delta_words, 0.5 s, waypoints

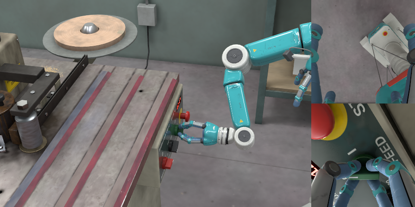R 48 986 1211, -97 0 26, -26 16 -95, 17, tips 0 -14 124, 15 0 124, 0 17 124, -17 0 124. L 393 678 965, 0 100 0, -50 0 87, 126, tips 0 73 123, 73 0 123, 0 -73 123, -73 0 123. Camera 1641, -3 58 81, 100 5 0

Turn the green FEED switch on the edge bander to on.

R up 2 near 2 tipnear 48 tipleft 13 close 17t500525481i462500470m500464473r537500473 L right 0
